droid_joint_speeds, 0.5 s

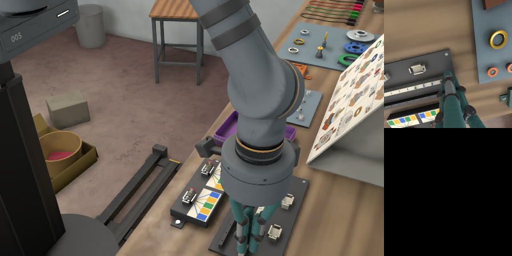R joints 14 -6 67 77 -11 42 -49, 652 -97 836, 0 0 -100, 50 -87 0, 7. Torso joints 841. Camera 760 -522 1391, -35 72 -60, 90 43 -1

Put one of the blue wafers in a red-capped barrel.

[0.00, 0.00, 0.00, 0.00, 0.00, 0.00, 0.00, 1.00, 0.000]
